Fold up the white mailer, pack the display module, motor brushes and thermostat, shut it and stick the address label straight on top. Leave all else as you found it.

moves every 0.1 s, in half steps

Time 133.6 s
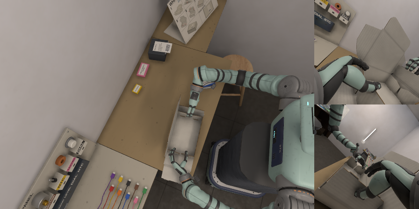C568 R529756339487594467464465414050t513509605i518571605m503572605e602759389 L512774289525514596595513473049t521489605i519429605m509426605e587779205

R528488585503498499500t500500499e535482542
R525498587t500499500e537482539
R523506589504498498500t500498500e537480536
R523514586t500498500e537482532
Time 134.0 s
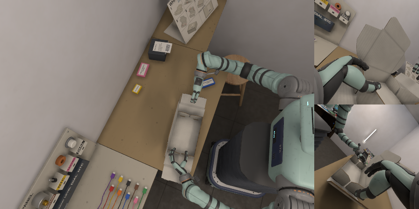C568 R536754360488594468465466413051t513508605i518571605m503572605e610756398 L512774289525514596595513473049t521489605i519429605m509426605e587779205

R523522582505500496500e536486526
R520540568508500495500e531496514
R513562545509500496500e523512497
R504562524509500496500
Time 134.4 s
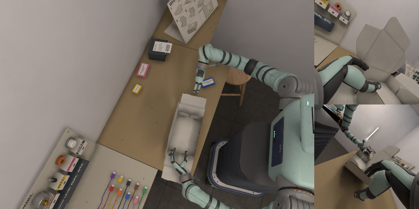C568 R540764375490595472464470412052t513507605i518571605m503572605e616755400 L512774289525514596595513473049t521489605i519429605m509426605e587779205

R500534507
hold
hold
hold
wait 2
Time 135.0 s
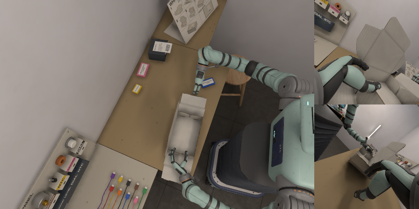C568 R541768376491596474464473411052t513507605i518571605m503572605e617756400 L512774289525514596595513473049t521489605i519429605m509426605e587779205

R497496498
hold
hold
hold
R492506493t500505500i500495500m500495500
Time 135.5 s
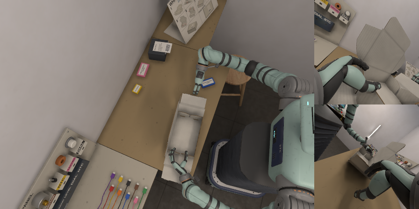C568 R540768376491596474464473411052t513507605i518571605m503572605e617756400 L512774289525514596595513473049t521489605i519429605m509426605e587779205

R485510482t500511500i500489500m500489500
R475504452496500502500t500512500i500488500m500488500
R468496425493500503500t500503500i500498500m500499500
R470492426491502504500t501512498i500493499m500497499e472526465
